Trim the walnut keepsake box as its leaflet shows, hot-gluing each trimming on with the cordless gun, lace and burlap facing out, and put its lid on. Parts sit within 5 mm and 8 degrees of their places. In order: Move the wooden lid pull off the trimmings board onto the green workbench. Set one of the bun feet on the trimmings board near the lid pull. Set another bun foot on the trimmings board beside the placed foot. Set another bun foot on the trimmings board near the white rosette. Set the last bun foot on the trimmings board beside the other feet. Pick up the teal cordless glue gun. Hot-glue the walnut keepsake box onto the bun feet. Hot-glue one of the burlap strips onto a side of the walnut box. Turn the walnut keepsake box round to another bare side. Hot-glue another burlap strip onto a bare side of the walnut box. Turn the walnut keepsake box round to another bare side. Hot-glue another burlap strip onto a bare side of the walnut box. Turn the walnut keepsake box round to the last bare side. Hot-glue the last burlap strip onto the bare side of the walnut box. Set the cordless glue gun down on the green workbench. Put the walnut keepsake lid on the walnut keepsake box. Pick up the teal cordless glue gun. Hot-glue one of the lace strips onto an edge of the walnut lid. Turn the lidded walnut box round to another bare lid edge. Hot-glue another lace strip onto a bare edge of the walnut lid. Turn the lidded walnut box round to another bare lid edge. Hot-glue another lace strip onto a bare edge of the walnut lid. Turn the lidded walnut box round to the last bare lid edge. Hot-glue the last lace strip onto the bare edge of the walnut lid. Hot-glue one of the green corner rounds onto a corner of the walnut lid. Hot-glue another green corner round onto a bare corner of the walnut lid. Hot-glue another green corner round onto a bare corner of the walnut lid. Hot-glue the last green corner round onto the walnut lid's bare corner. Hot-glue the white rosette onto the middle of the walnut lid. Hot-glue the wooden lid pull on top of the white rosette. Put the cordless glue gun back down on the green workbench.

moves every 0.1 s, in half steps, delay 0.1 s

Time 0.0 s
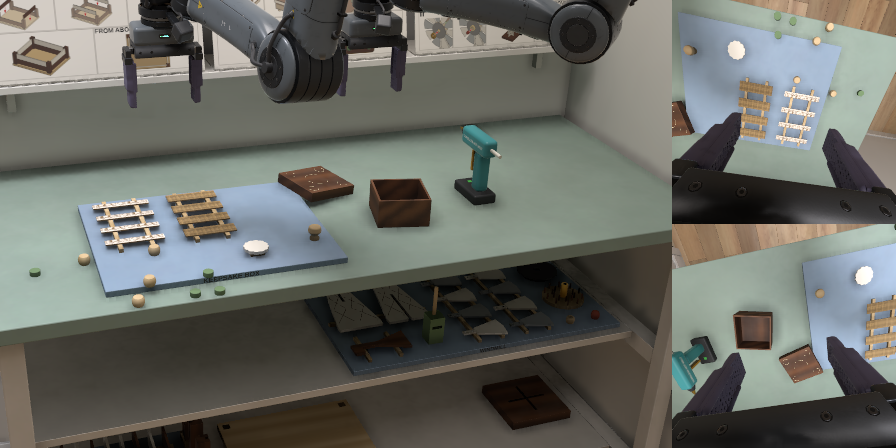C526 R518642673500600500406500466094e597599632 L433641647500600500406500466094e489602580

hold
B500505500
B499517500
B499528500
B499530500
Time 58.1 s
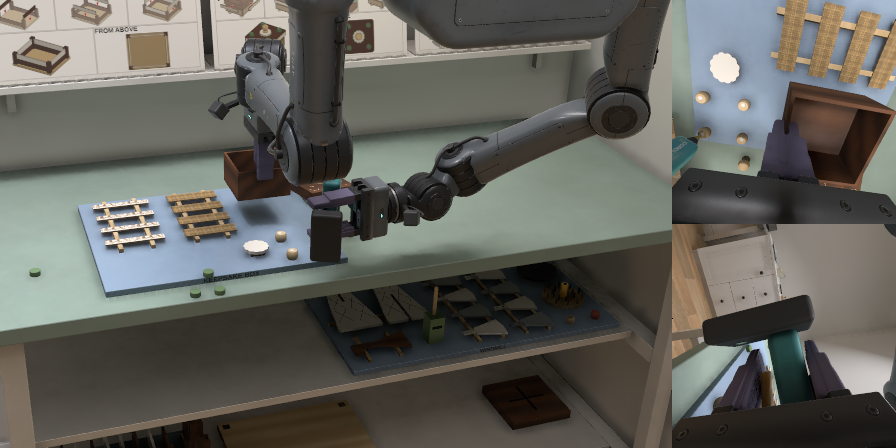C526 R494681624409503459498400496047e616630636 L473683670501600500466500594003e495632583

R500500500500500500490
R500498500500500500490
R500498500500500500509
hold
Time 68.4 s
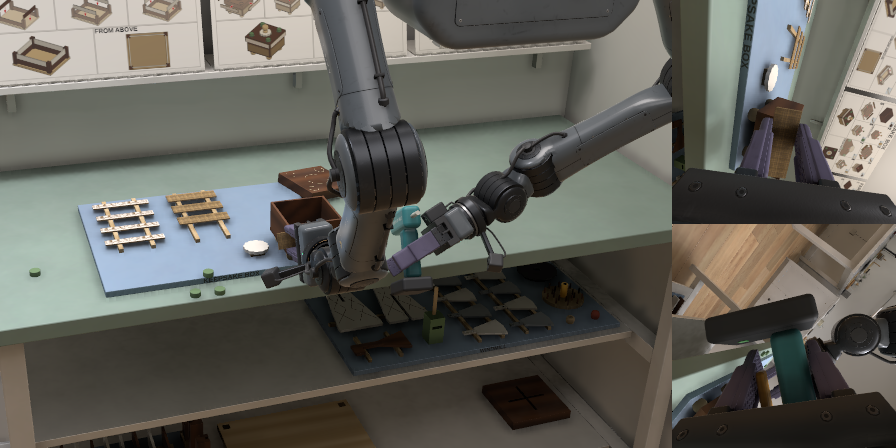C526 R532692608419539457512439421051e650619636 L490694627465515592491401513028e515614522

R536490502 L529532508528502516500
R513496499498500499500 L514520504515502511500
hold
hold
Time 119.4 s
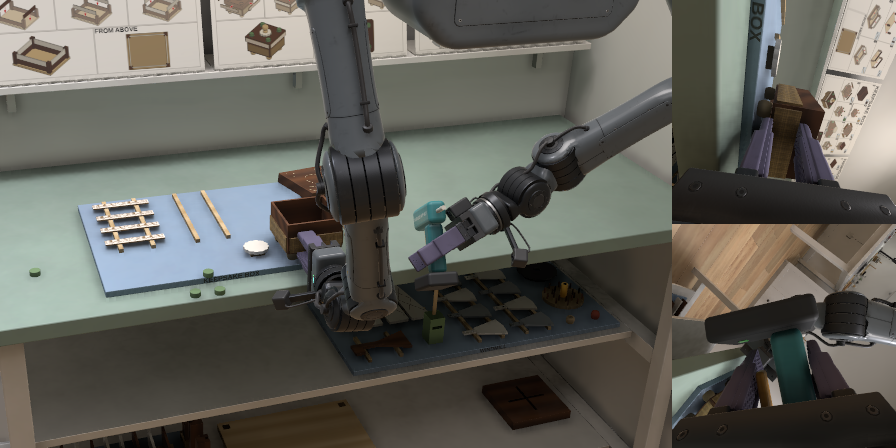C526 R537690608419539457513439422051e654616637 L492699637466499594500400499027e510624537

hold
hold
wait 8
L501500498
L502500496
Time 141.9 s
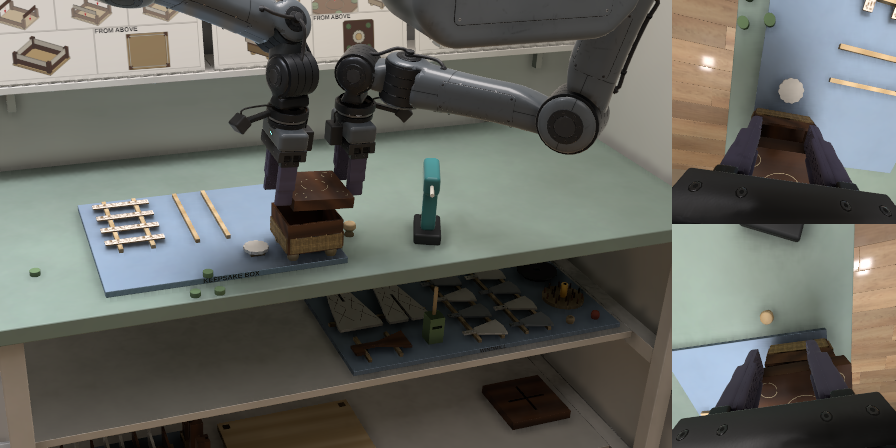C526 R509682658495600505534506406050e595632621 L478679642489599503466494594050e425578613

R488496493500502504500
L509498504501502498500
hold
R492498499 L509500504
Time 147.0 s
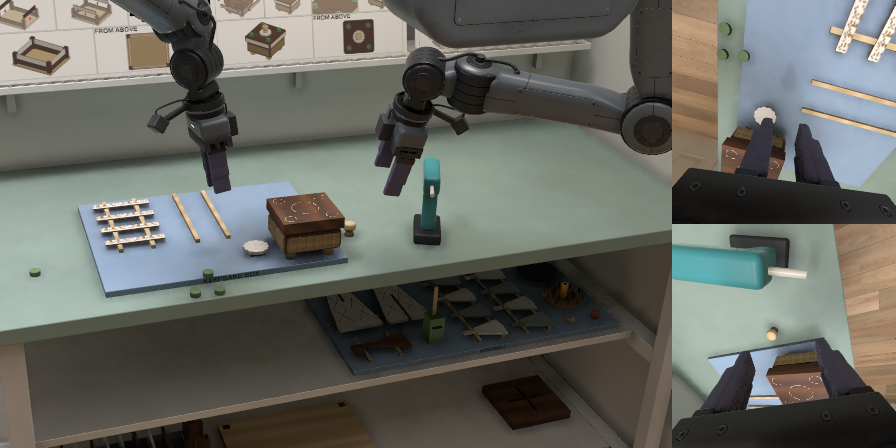C526 R531675654470592525511529405070e637628625 L450679647516599499461507592028e414568592

R596492510507508557500e679410475 L393538501507504505500
R594502520498504558500e650402472 L395548497504506510500
R583516530489500558500 L397552498502504516500
R571534538479498556500 L406552498499504517500
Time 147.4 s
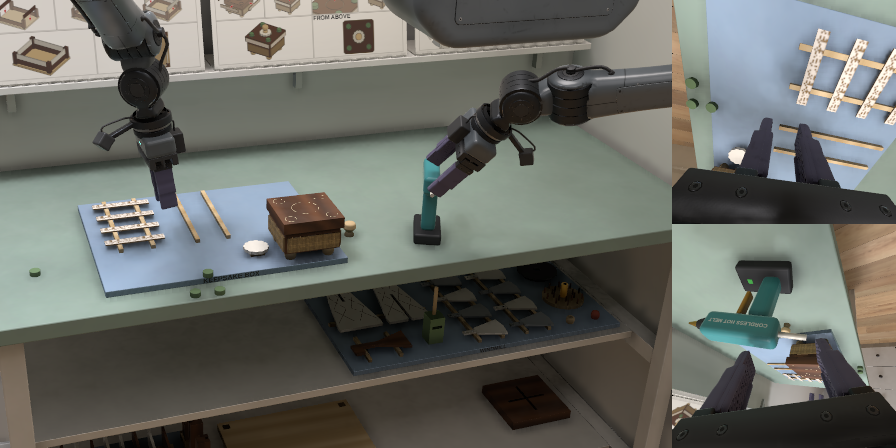C526 R551675658435572525494528404070e670607622 L426689646510599502463502593028e414570590

R560552544470496550500 L418548498498504516500
R545556543469494543500 L441536497496504514500
R528548536472494532500 L468520500
R514534523481498520500 L487508501500500504500
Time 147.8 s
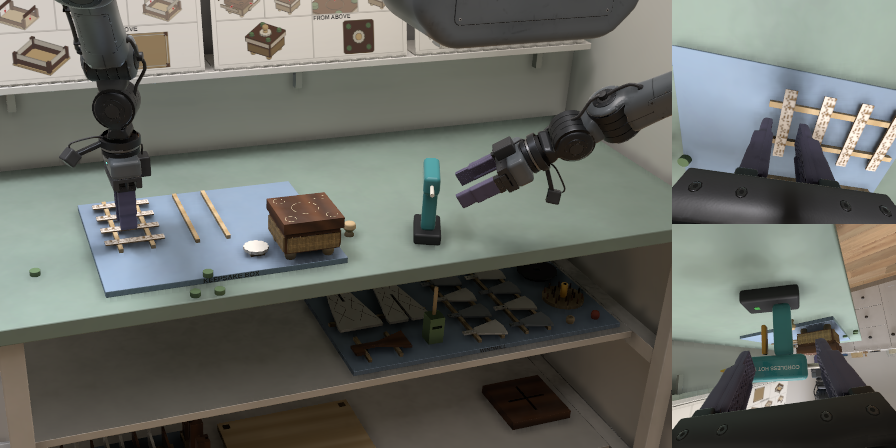C526 R562687667415552509492504400070e672604628 L413697646501600500466501594028e416574594

R502514510
hold
hold
hold
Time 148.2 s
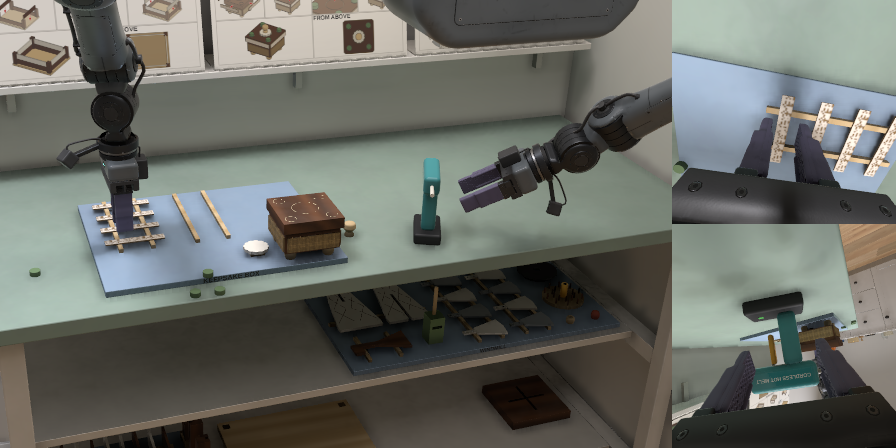C526 R562688668413549507492500400070e670605629 L413697646500600500466500594028e416574594

R493504501
R484510502
R471514503
R460520503
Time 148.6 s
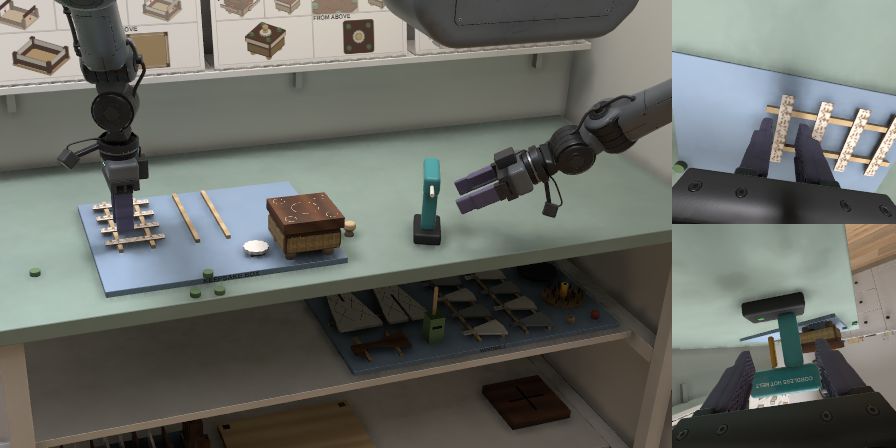C526 R559690669413549508492500400070e667608629 L413697646500600500466500594028e416574594

R455524505
R452524506
R453524504
R455524505
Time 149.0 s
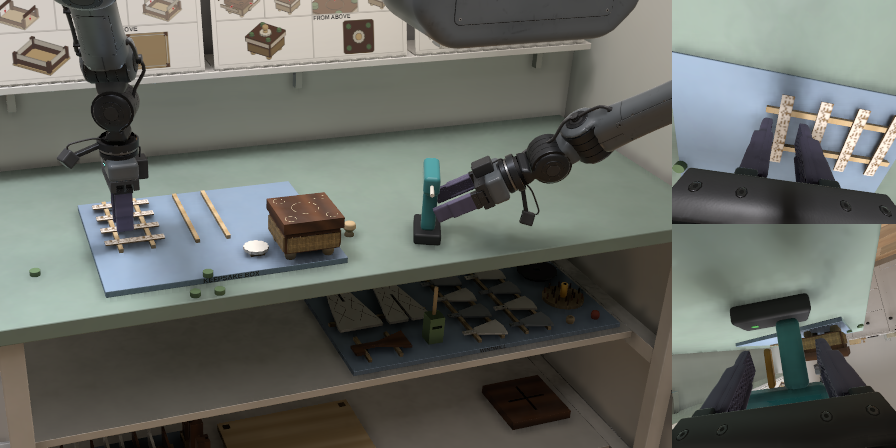C526 R548696670413549507492500400070e659615630 L413697646500600500466500594028e416574594

R462522504
R469518502
R480512502
R491506501
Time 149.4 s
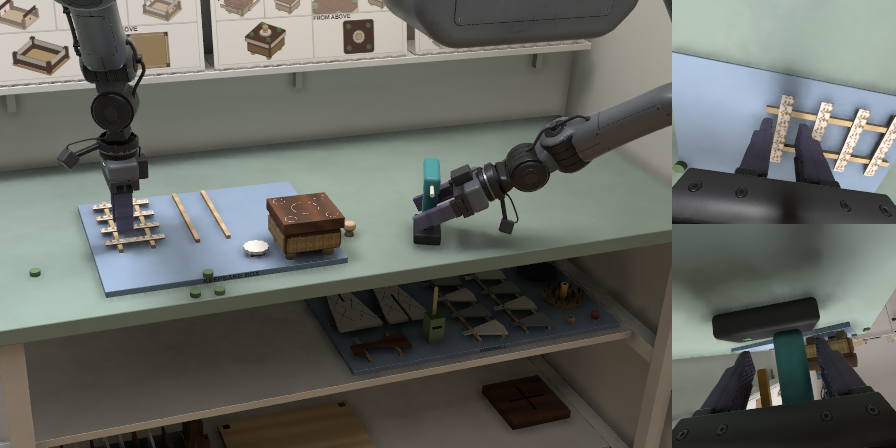C526 R541700670413549508492500400070e652620631 L413697646500600500466500594028e416574594

hold
R500500500
R499500502500500500497
hold
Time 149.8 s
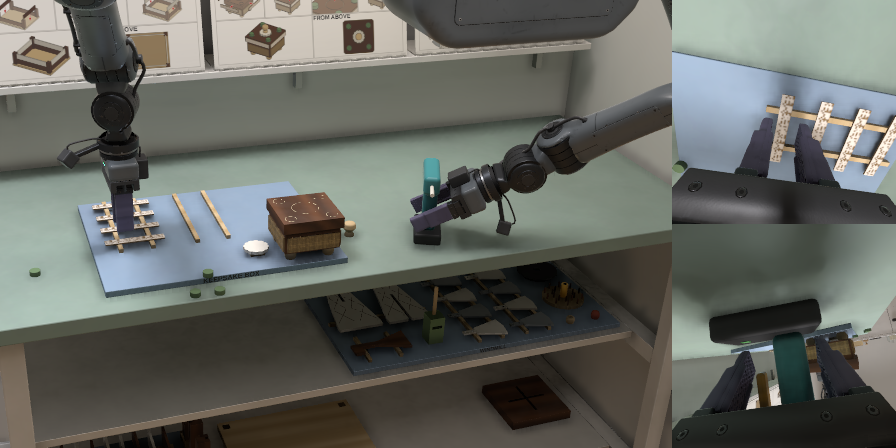C526 R541700671413549508492500400070e652620631 L413697646500600500466500594028e416574594

R500500500
hold
R500500500500500500497
hold
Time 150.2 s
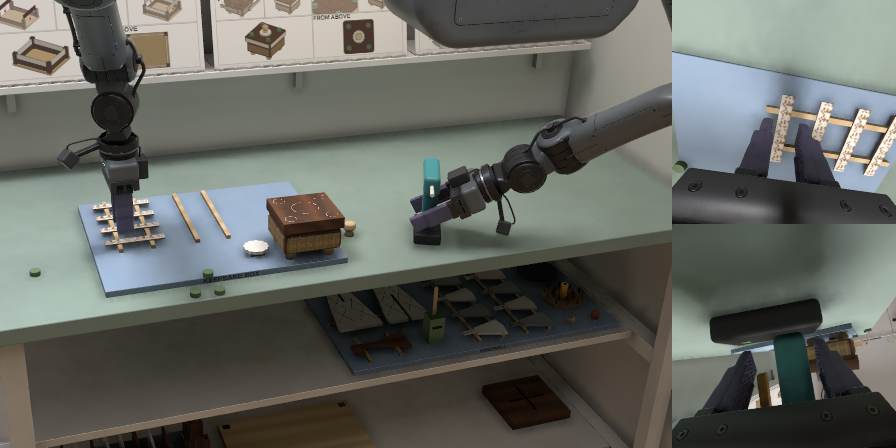C526 R541700671413549508492500400064e651620631 L413697646500600500466500594028e416574594

R500500500500500500497
hold
R500500500500500500497
hold
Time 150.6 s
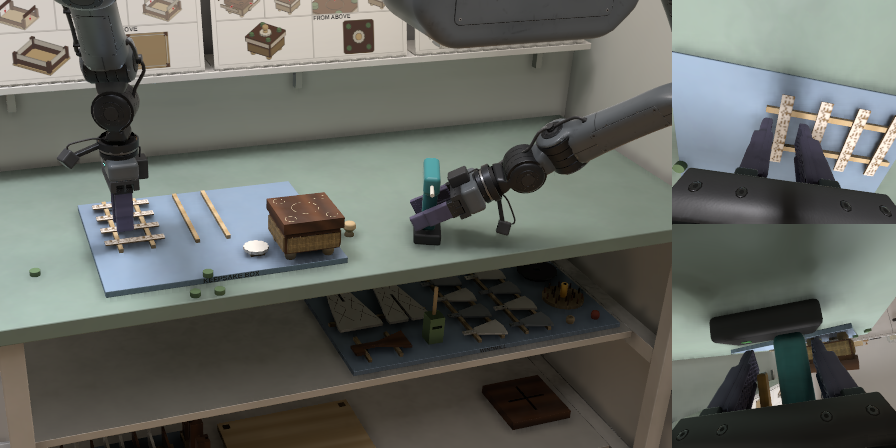C526 R541700671413549508492500400058e651620631 L413697646500600500466500594028e416574594

R500500500500500500497
hold
R500500500500500500497
hold
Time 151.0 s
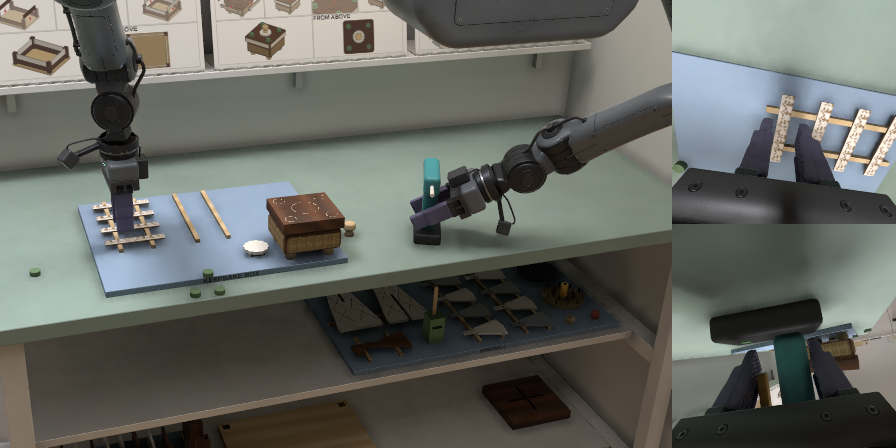C526 R541700671413549508492500400052e651620631 L413697646500600500466500594028e416574594

R500500500500500500497
hold
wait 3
Le502516490
Le504528480
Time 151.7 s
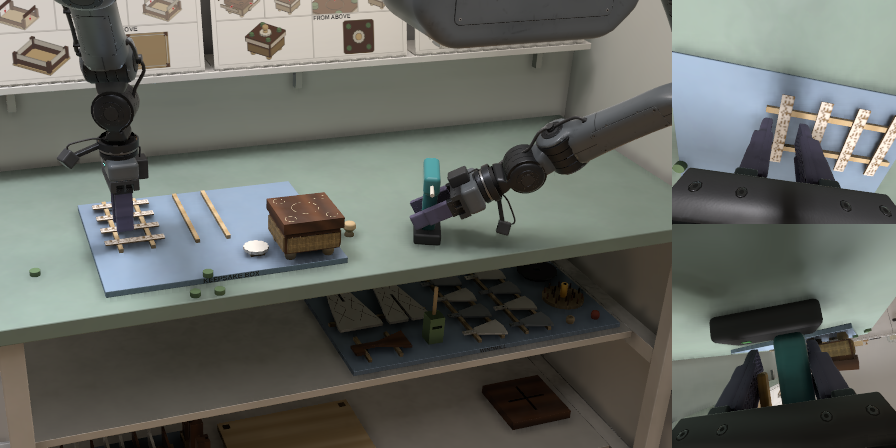C526 R541700671413549508492500400051e651620631 L413697646500600500466500594028e416575593

Le505530478
Le506528476
Le507532477
Le508532480
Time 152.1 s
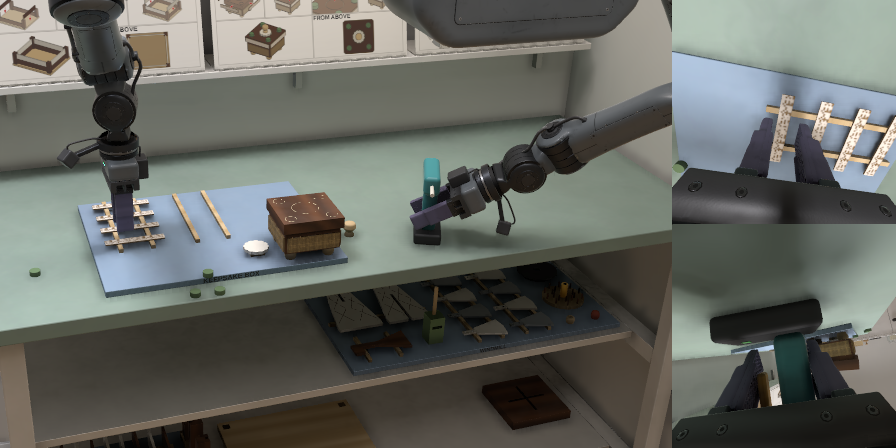C526 R541700671413549508492500400051e651620631 L413697646500600500466500594028e417582588

Le510530480
Le512530481
Le513532484
Le515532485
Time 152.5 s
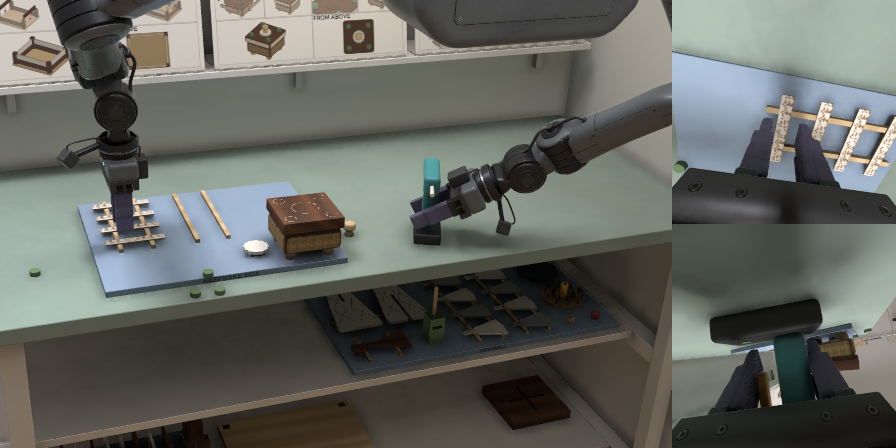C526 R541700671413549508492500400051e651620631 L413697646500600500466500594028e420589584

Le517532485
Le519534486
Le521534487
Le522534488
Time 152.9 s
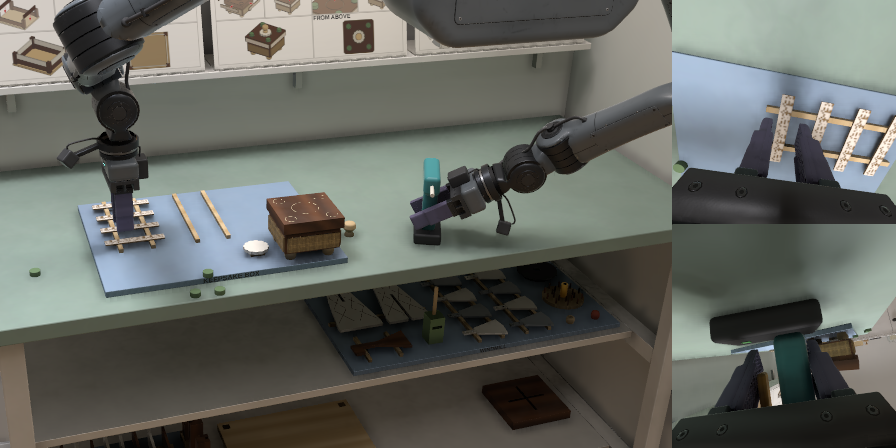C526 R541700671413549508492500400051e651620631 L413697646500600500466500594028e424596580

Le524534490
Le527536492
Le529536493
Le530536495
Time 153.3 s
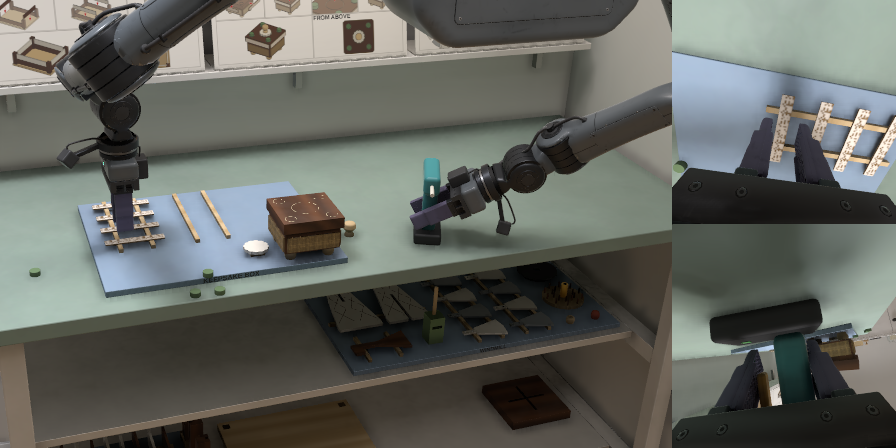C526 R541700671413549508492500400051e651620631 L413697646500600500466500594028e430604578

Le531536498
Le535534499
Le537534500
Le538534503
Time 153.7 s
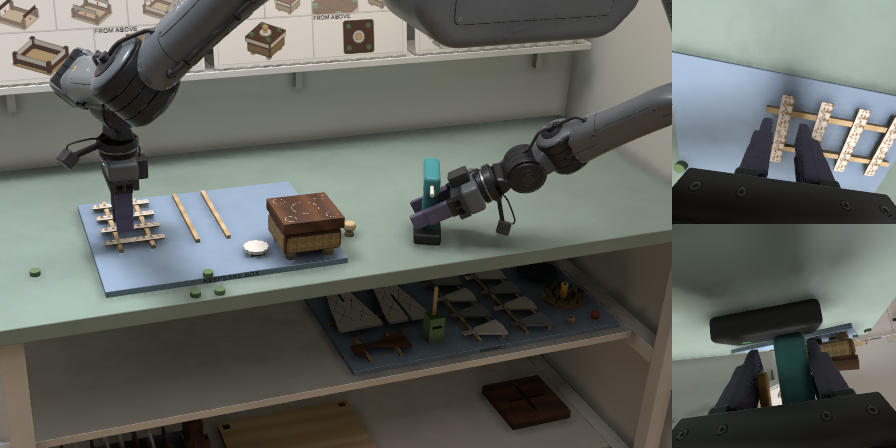C526 R541700671413549507492500400051e651620631 L413697646500600500466500594028e437611578

Le539532505
Le540530508
L499500502e542530509
Le544528510
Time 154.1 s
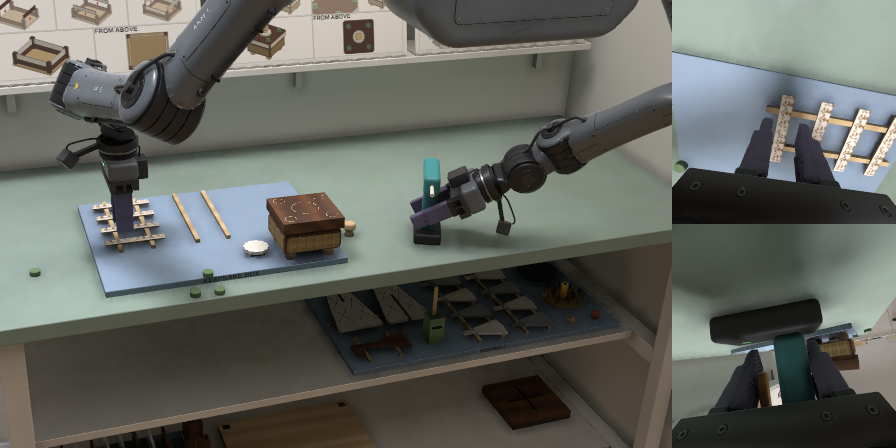C526 R541700671413549507492500400051e651620631 L413697646500600500466500594028e446618580

L500500500
Le512506503
hold
hold
